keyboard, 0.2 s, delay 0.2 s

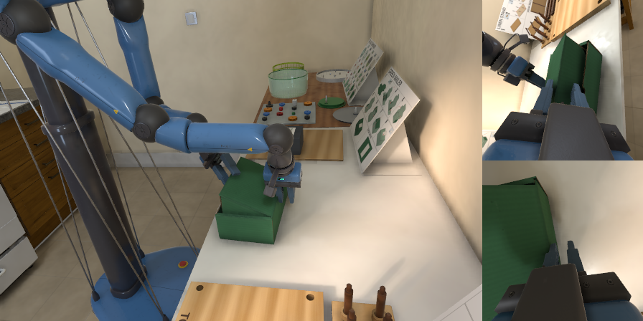R 69 545 784, 9 95 29, 96 -1 -27, 20. L -85 495 839, 47 50 -73, -59 79 17, 37. Base. Camera 1426, -5 47 88, 99 11 0

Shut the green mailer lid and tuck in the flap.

L> a5 f16 w2 z19
